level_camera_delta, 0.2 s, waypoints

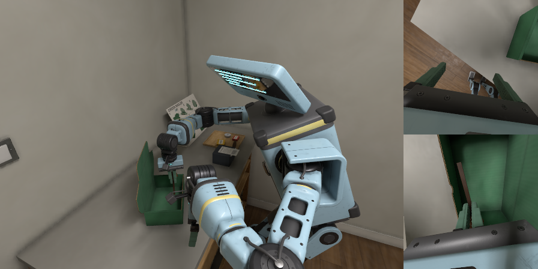R -150 645 827, 4 100 0, -99 4 -16, 7. L -44 596 514, -16 99 0, -2 0 100, 110. Base. Camera 754, -1 44 90, 100 2 0

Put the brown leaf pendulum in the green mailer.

R502500481500499500494 L500500500 B500500500
